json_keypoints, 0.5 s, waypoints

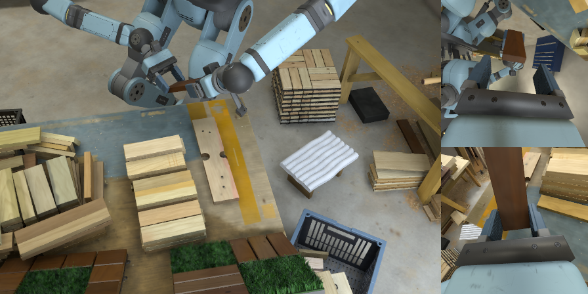R 412 288 889, 24 88 -41, 97 -26 0, 49. L 451 434 996, -20 -74 -64, 97 -26 -1, 80. Camera 1216 991 1865, -53 -35 -77, -56 83 2
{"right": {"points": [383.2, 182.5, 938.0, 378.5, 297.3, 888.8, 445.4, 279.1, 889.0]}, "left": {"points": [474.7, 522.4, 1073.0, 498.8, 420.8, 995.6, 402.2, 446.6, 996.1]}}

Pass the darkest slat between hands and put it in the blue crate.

{"right": {"points": [383.0, 182.4, 938.1, 383.1, 295.9, 889.0, 440.4, 280.4, 889.2]}, "left": {"points": [462.9, 484.0, 1045.9, 483.4, 384.3, 968.1, 396.5, 407.6, 967.4]}}
